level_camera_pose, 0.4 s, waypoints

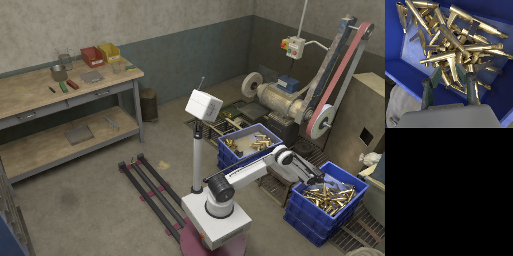R 1040 1783 1572, 41 90 16, -31 30 -90, 39. Base. Camera 2179, 0 60 80, 100 -1 0
R760946643541590516469530410039 B500500500

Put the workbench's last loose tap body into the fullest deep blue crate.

R756918640541590516470530410076
